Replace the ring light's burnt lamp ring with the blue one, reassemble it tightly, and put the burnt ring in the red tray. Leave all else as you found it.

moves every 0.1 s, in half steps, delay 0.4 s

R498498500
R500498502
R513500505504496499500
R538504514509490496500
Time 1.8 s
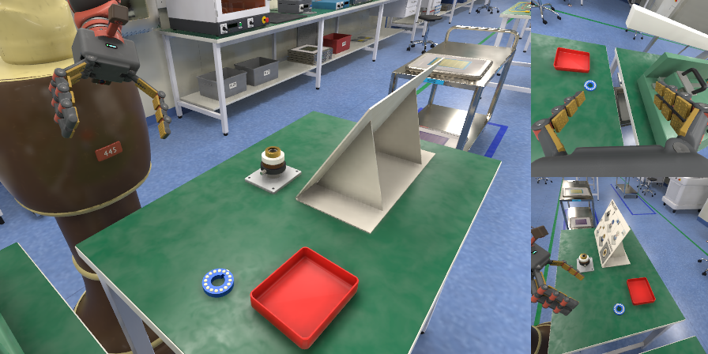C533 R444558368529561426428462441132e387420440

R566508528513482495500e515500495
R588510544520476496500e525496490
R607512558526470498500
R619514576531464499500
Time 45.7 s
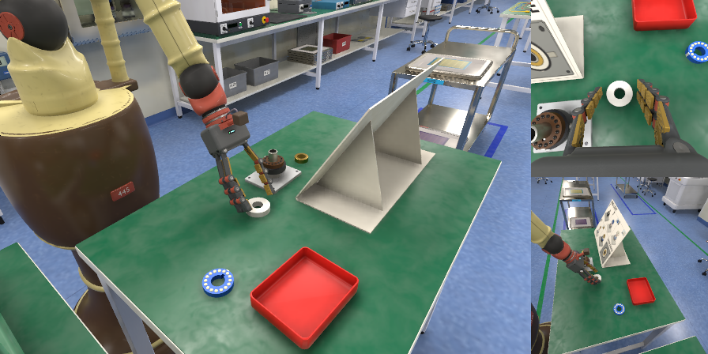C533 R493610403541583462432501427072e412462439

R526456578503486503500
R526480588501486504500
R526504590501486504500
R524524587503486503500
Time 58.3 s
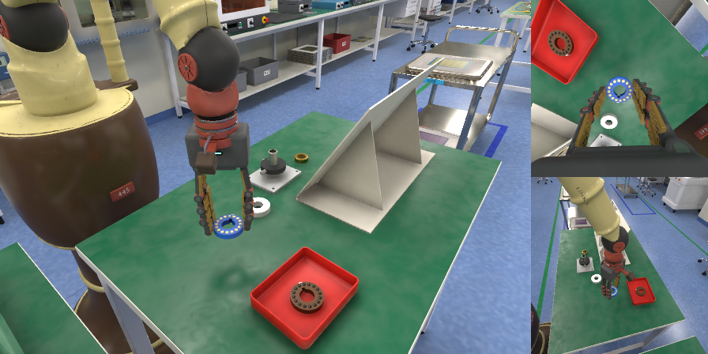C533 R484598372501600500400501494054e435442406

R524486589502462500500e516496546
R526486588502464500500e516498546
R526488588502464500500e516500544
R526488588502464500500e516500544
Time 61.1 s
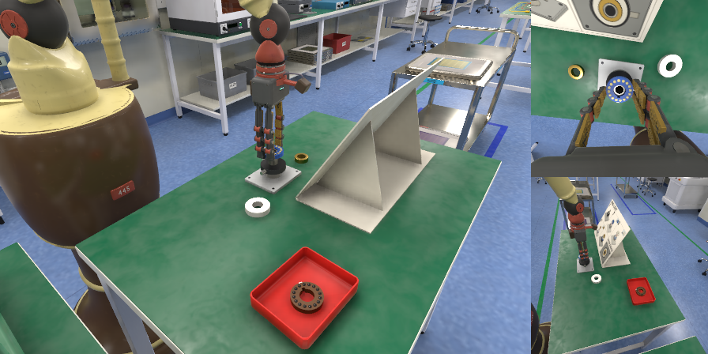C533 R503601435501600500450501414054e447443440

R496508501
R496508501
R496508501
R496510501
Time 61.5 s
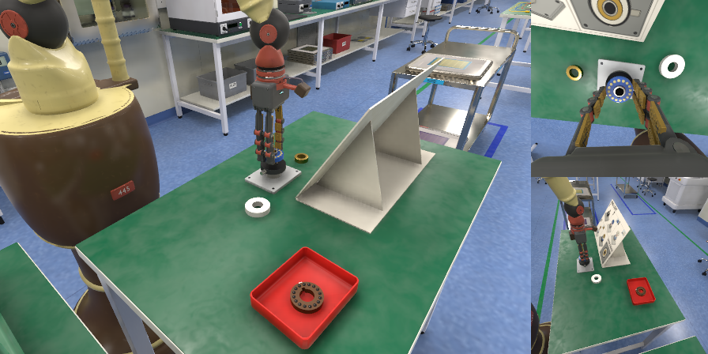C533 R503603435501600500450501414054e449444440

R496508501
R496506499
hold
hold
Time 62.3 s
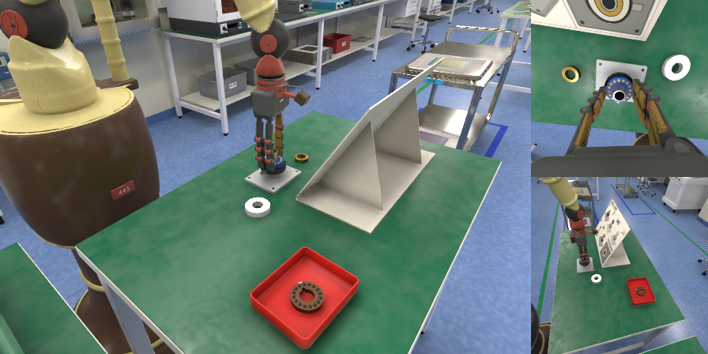C533 R503607435501600500450501414054e451447439

hold
hold
hold
R498478498
R498448498
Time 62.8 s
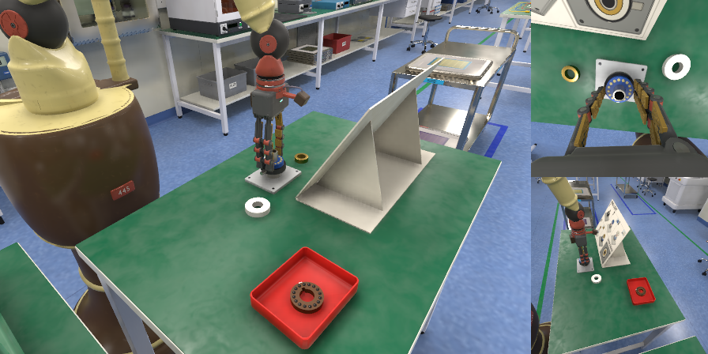C533 R503607435501600500450501414067e451447439

R494430483496504493500
R485432458490508484500
R473454436485510479500
R470476423482512475500
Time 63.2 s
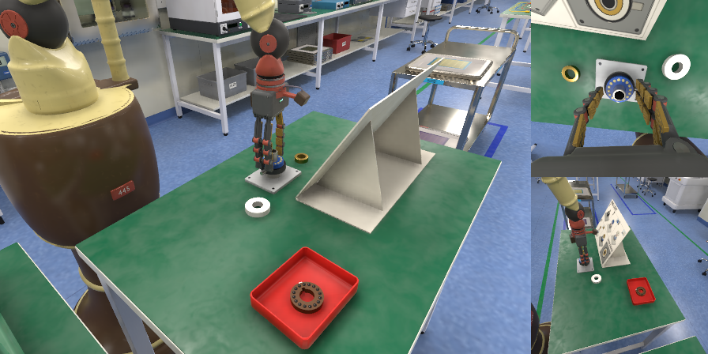C533 R503603435501600500450501414068e448444440

R472494422483512477505
R477502435485510481500
R480508445486508485500
R481510451486508485500
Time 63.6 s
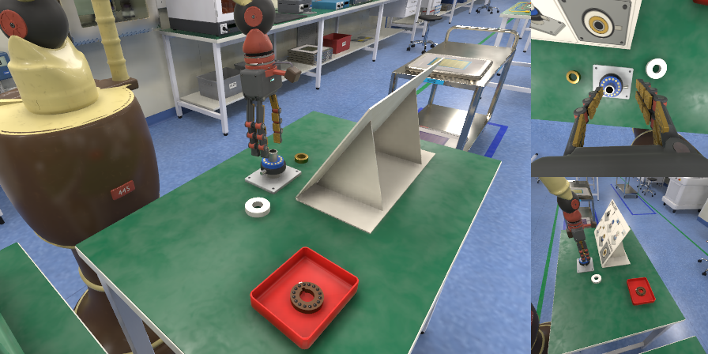C533 R499593423515598491444501417068e436435437

R483518459486508485500
R485528469489508486500
R488536472489508486500
R490538475487508487500
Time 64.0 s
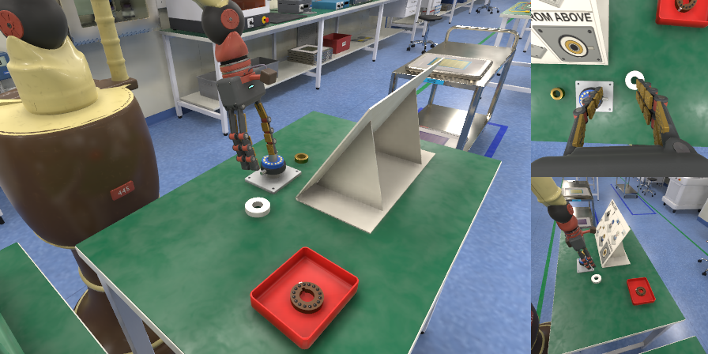C533 R495595410526594481439501421073e427438435

R492540483484508483500
R496540491481510480500
R497530495486508483500
R498512498
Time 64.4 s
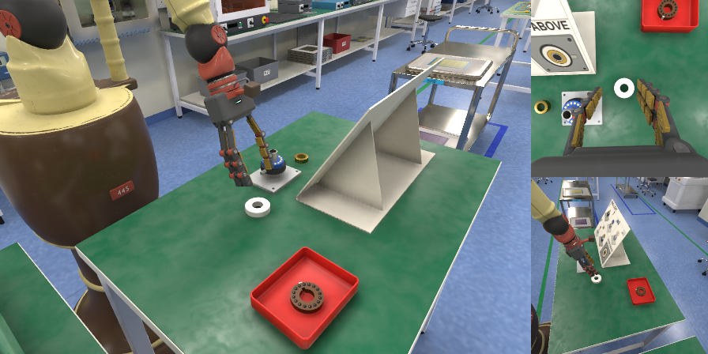C533 R493601404533590473435501424073e414453437

hold
hold
R496500501
R498512500
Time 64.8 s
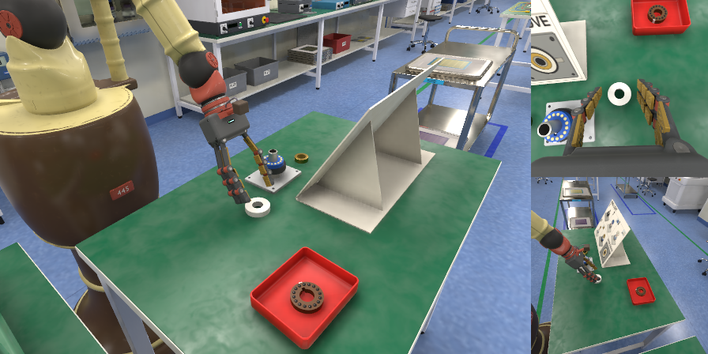C533 R492609402541583462431501428073e405466440

R500526500498500500500
R502532500
R498526500
R496512501
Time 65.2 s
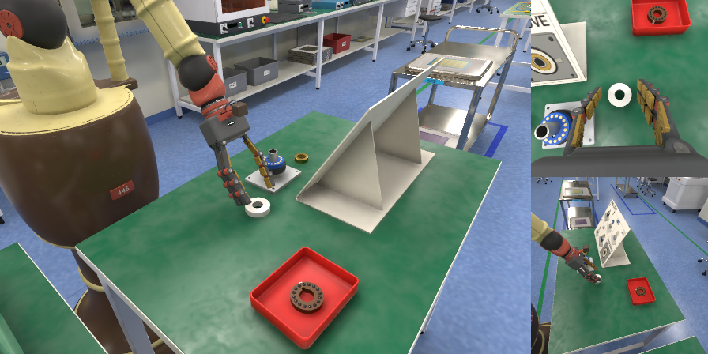C533 R493609402541583462431501428073e406467440

hold
hold
R498496500502500500472
hold
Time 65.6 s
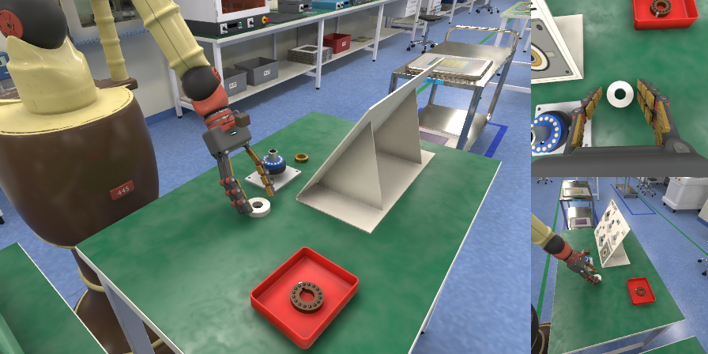C533 R493616402541583461431500428073e411470439

hold
hold
hold
hold
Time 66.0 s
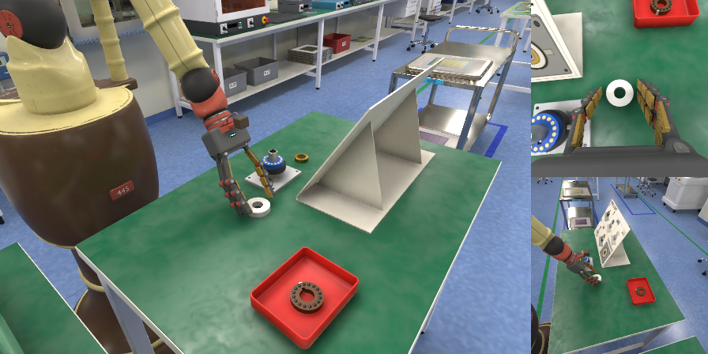C533 R493616403541583462431501428073e411470439

hold
R498498498
hold
hold
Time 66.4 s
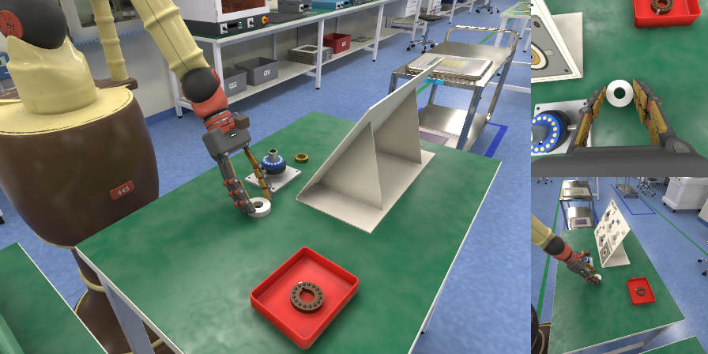C533 R493616403541583462431501428056e411470439

R498468500498496500500
R499436504498492500500
R503410512500490498500
R505408523500488500500
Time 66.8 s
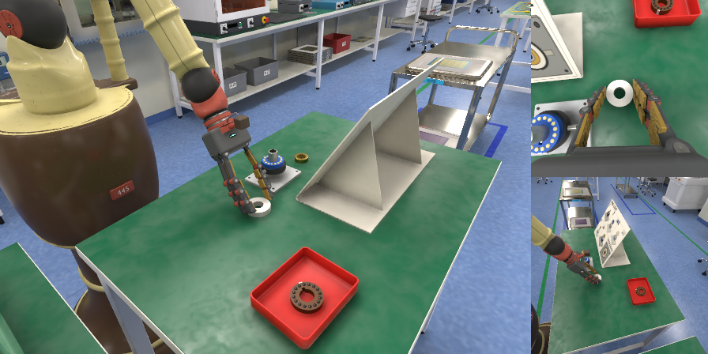C533 R493616402541583462431501428055e411470439

R512414543500488500500
R519428559500488502500
R523452577500486502500
R526474590500486500500
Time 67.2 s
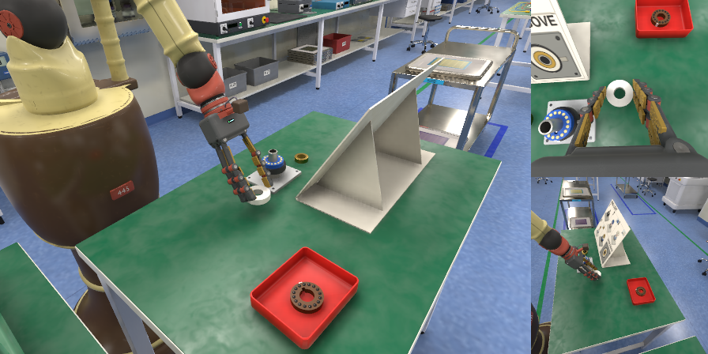C533 R493603404544582464435501424055e405457441

R525490595502486500500
R524496591502486500500
R517514566502486500500
R508528537502486500500
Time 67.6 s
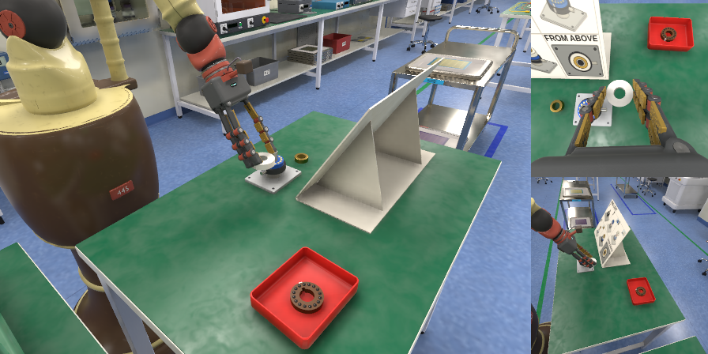C533 R498590421547582468443500418055e406448445

R501522514
hold
hold
hold
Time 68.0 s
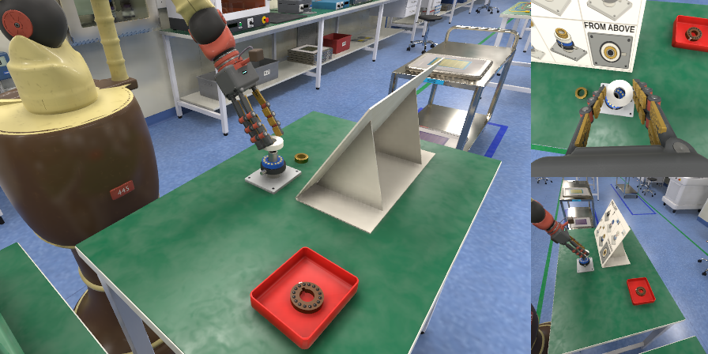C533 R502592434549583472450500413055e409450449

hold
R498498500
R498502500
R496506501
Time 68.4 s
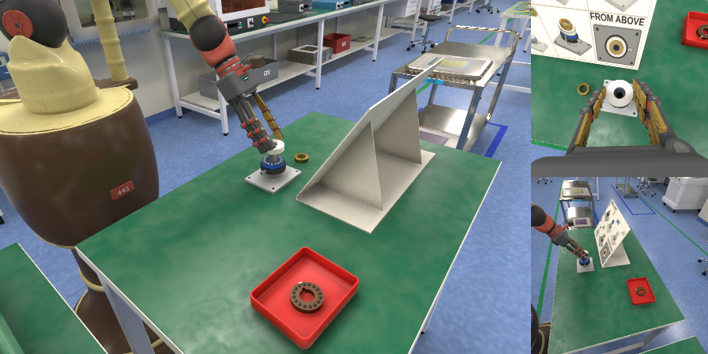C533 R502594435550583474453501412055e409451449

R496508499
R498508498
R498508498
R496508501
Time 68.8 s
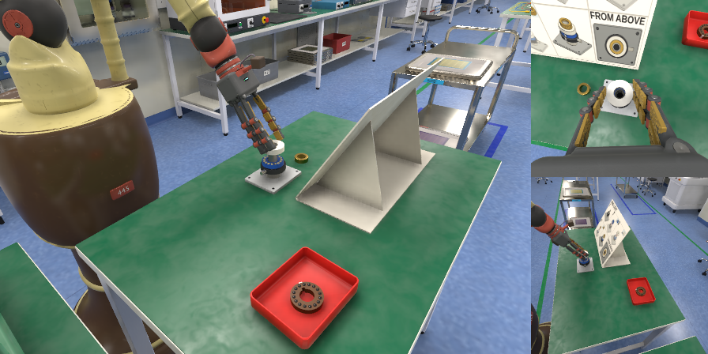C533 R502596435549583474452500412055e409452449

R496508501
R498506500500500498500
R498508498
R496508499
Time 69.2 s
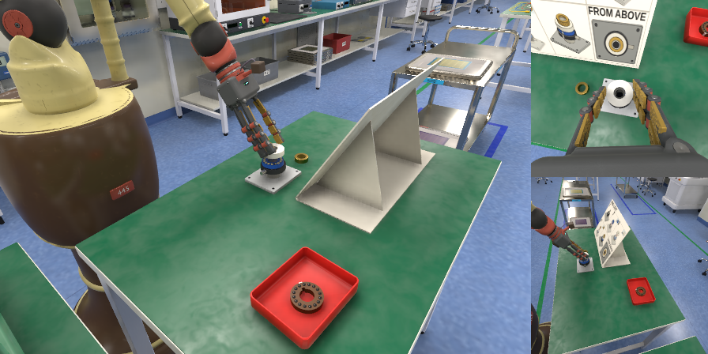C533 R502598435550583474453500412055e410454449

R498508500
R498506500
R498504500
hold
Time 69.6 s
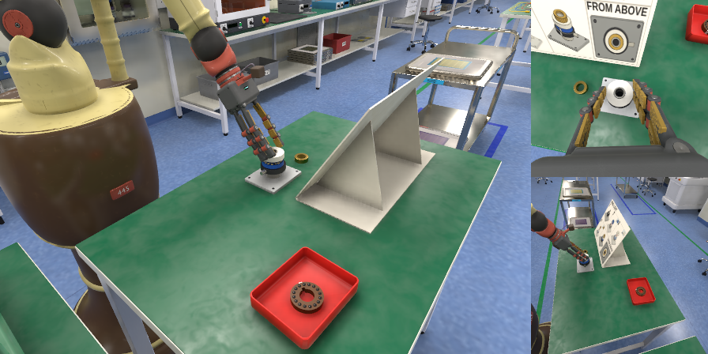C533 R502601435550582474453501412055e410457449

R496500499
hold
hold
R496500499500500500515
hold
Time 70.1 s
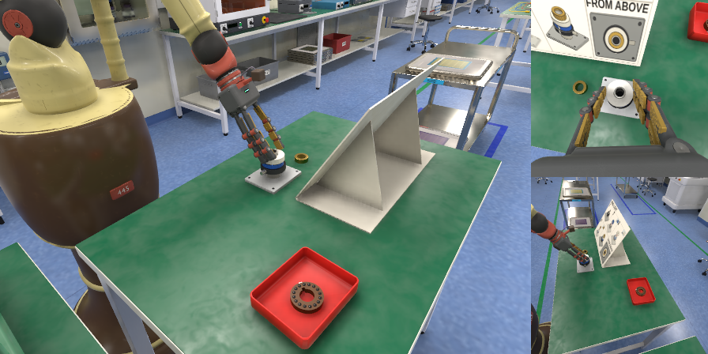C533 R503602435550582474453501412055e410458449

hold
hold
hold
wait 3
R498482502500498502500
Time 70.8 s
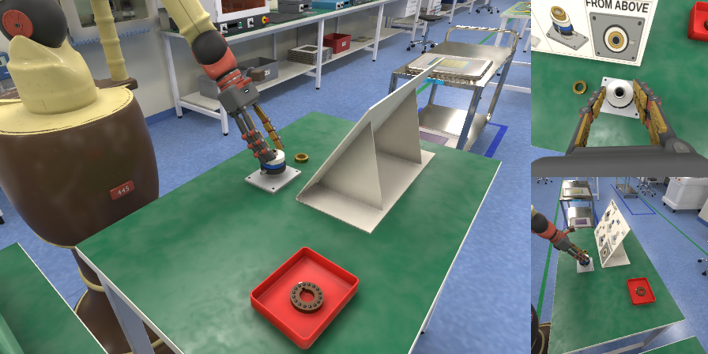C533 R502602435550583474452501412061e410458449

R501450504501498504500
R510438510504498509500
R523458521507498515500
R534486531510498516500
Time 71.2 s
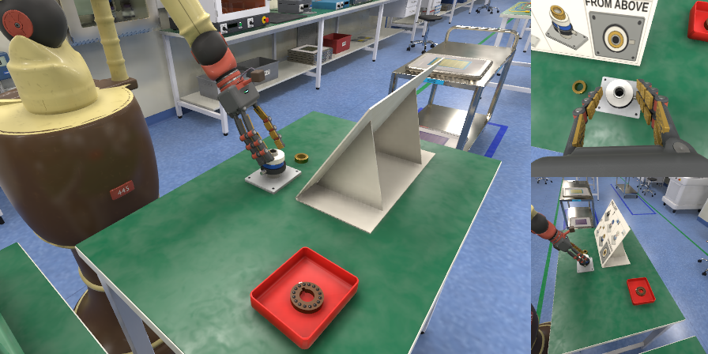C533 R502602435550583474453501412070e410457449

R539494536510496518500
R537496537508496519500
R535502535508496519500
R533510536510496516500e574504510
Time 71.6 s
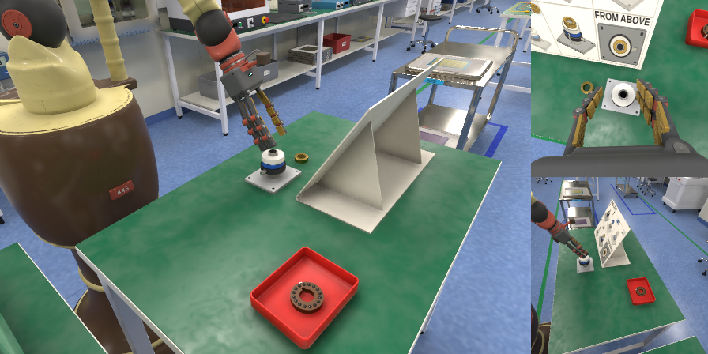C533 R506593439544587478454500411070e421445450

R535512535510496516485
R535524535511496520500
R533548538512494526500
R530564534515492529500
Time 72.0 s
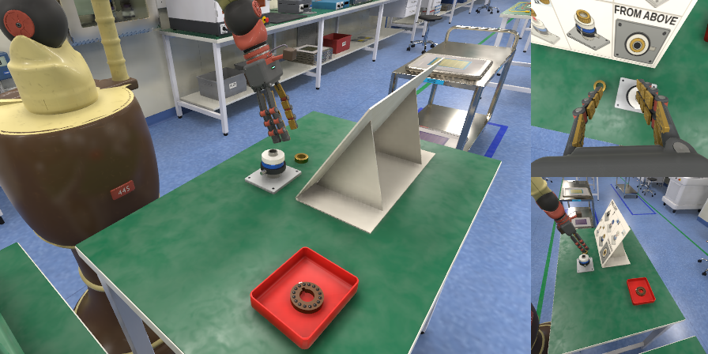C533 R514593447532593484457500410070e438440452

R517566523515492531500
R505552511514494528500
R497524503509496514500
R496502499
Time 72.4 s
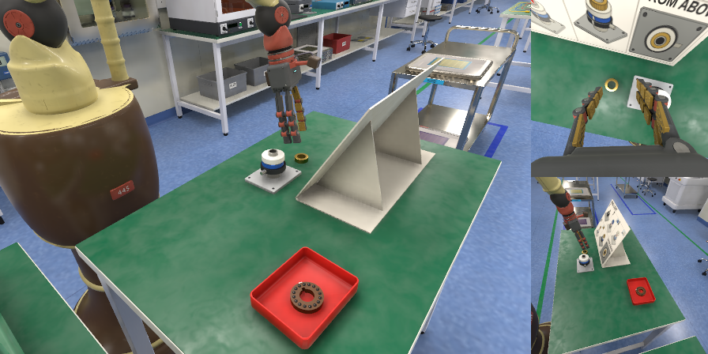C533 R523603455513599493460499408064e454449454

hold
hold
R498514500
R498528498
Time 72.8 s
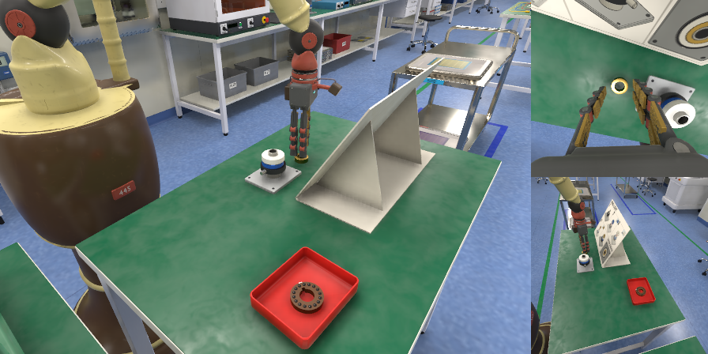C533 R524611456500600500463500407055e461456452

R496532499
R498522498
R498510500
hold
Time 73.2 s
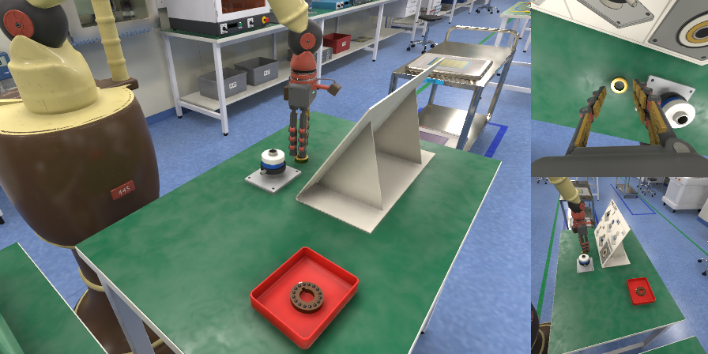C533 R524613456501600500463500407055e463459452

hold
R496498499500500500472
hold
hold
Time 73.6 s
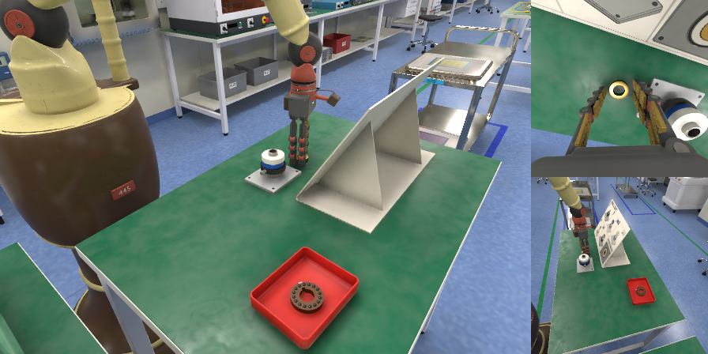C533 R524617456501600500463500407055e465461452

hold
hold
hold
hold
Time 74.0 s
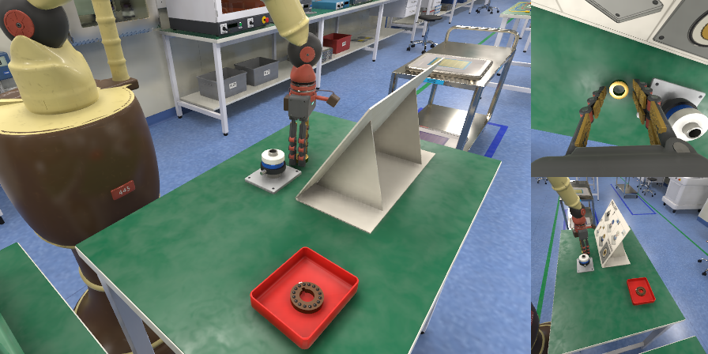C533 R524618456501600500463500407051e465461452

hold
hold
hold
R496460499
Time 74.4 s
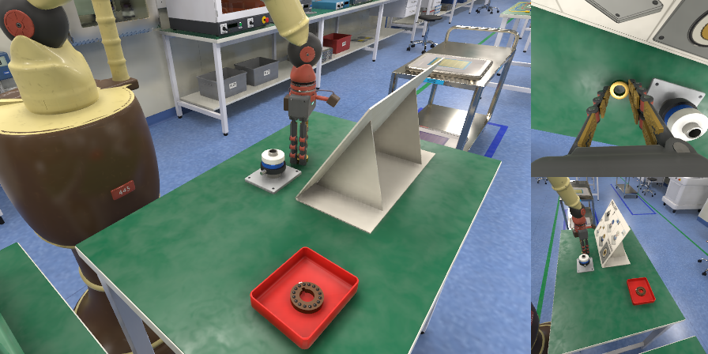C533 R524618456501600500463500407038e465461452

R493424495
R487398489
R474398475
R457414456500502500500
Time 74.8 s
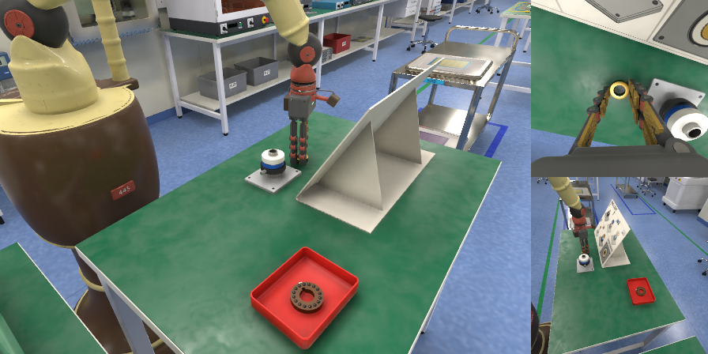C533 R524613456501600500463500407038e464459452

R439438440
R427466428
R426486426500500502500
R442512443
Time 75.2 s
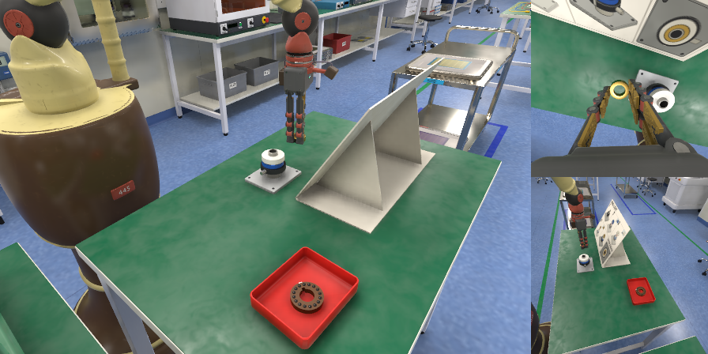C533 R517594449502600500463501407038e451445449

R464528465
R484524485
hold
hold
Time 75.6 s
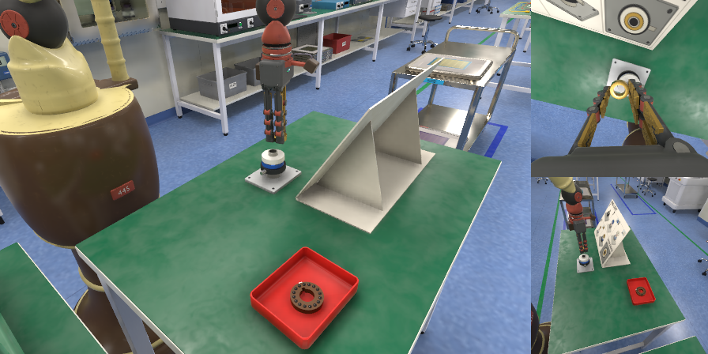C533 R504594436501600501463501407038e443439441

hold
hold
hold
R498500498
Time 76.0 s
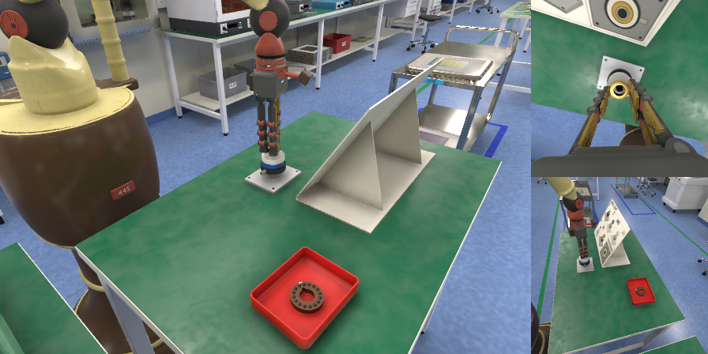C533 R503596435501600500463500407038e444440440

R498502498
R496504501
R496504501
R496506501
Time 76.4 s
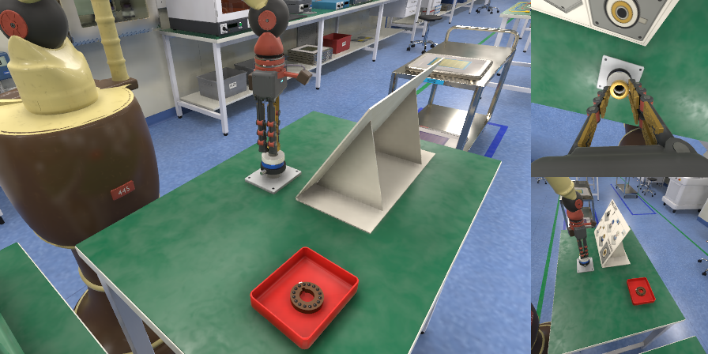C533 R503596435501600500463501407038e444440440

R498504498
R496504499
R496504501500508500500
R496500501500546500500
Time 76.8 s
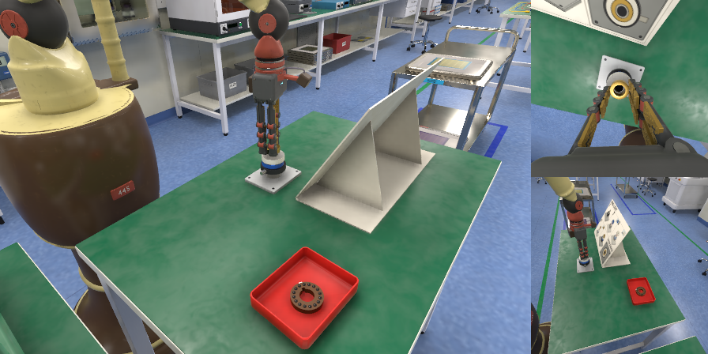C533 R503598435501600500463501407038e445441440

R496498499500588500500
R496496499500608500500
R496496499500612500500
R496496499500612502500
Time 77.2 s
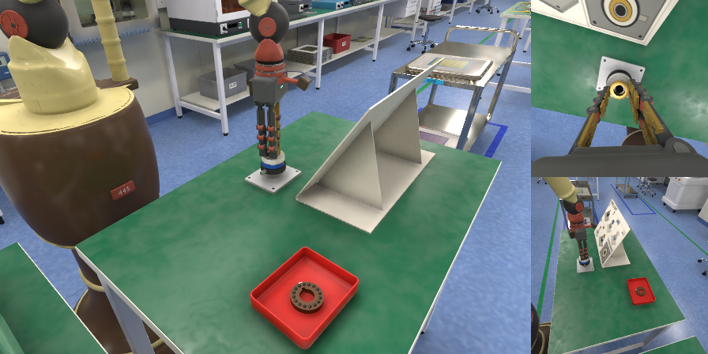C533 R503599435501600500443501418038e446442440

R496496499500612502500
R494498499500612502500
R494498499500612500500
R493498497500612500500
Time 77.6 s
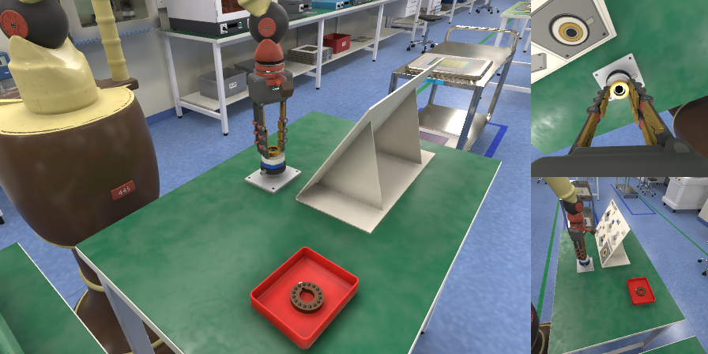C533 R503599435501600500403501475038e446442440

R494496499500612502500
R492496500500612502500
R492498500500612502500
R492498500500612502500
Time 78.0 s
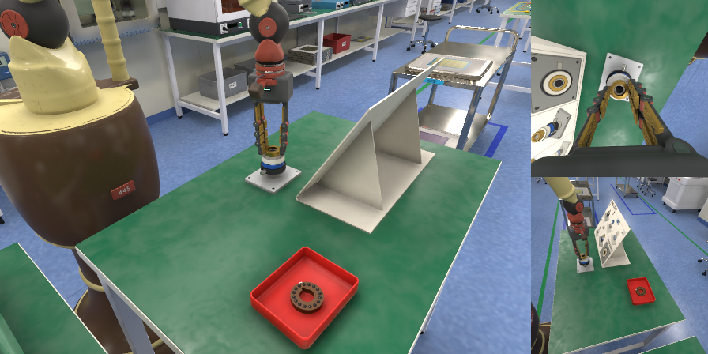C533 R504599435502600500416502554038e445442440

R492498500500612502500
R492498500500612502500
R490498500500612502500
R490498500500612502500
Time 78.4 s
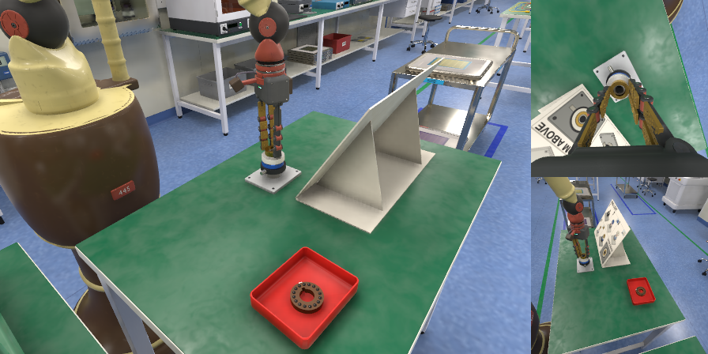C533 R504599435502600500492500600038e445442440

R490498502500612502500
R492498502502610502500
R490498502502610502500
R492496502500612502500
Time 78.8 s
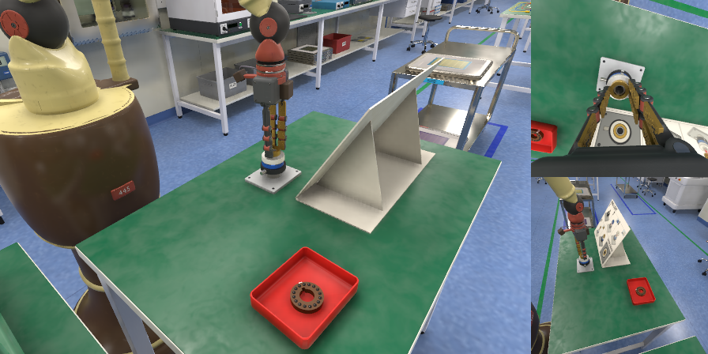C533 R504599435502600500560499580038e445442440

R492498502500614502500
R493498504500612502500
R492498502502612502500
R494498501502612500500
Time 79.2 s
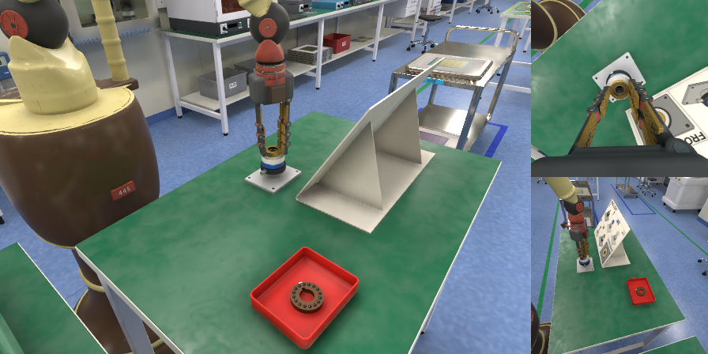C533 R504599434501600500599499512038e445442440

R495498503500612500500
R495496503500612500500
R494496501500604500500
R494496501502566502500
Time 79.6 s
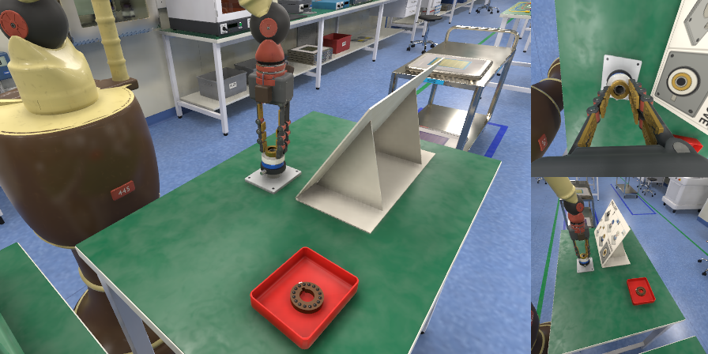C533 R503600434501600500576499435038e445443440

hold
R496498501500504500500
hold
R496496501
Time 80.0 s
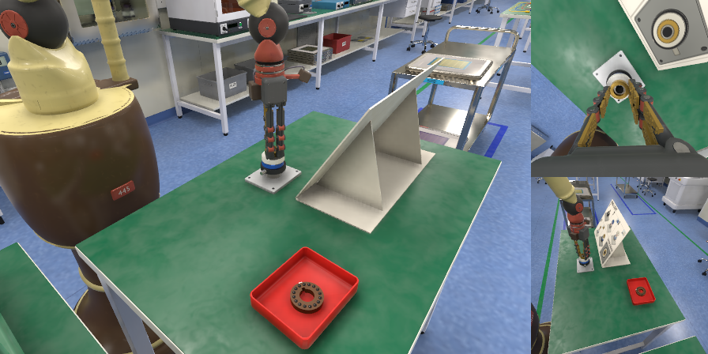C533 R503600435501600500518500402038e445443440

R496496501500500502514
R496496501500500502509
hold
hold
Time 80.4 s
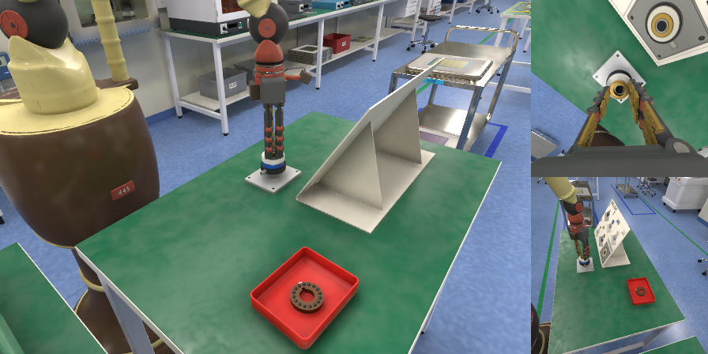C533 R503600435501600500516500401038e445443440

hold
hold
R498496498502492500500
R498496498502454500500
